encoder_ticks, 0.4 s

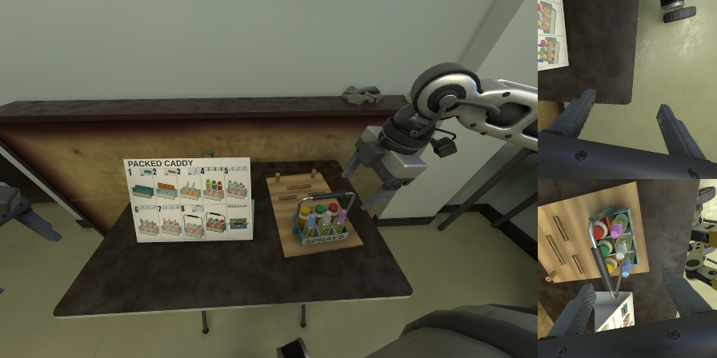R joints 80 89 -67 133 -82 87 -37, 324 -304 251, 16 14 -98, -98 15 -14, 80. L joints 97 71 -88 118 -84 97 -69, 370 301 241, 0 0 -100, -90 44 0, 75. Torso joints 395. Base. Head -19 41. Camera 119 -27 526, 71 -25 -66, -33 -95 0
2959,3058,1288,3559,1120,3043,1625,80,3154,2860,1048,3395,1098,3151,1268,75,395,0,0,2048,1831,2518

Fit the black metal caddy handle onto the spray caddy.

2973,3059,1306,3566,1146,3084,1636,80,3154,2860,1048,3395,1098,3151,1268,75,395,0,0,2048,1832,2518
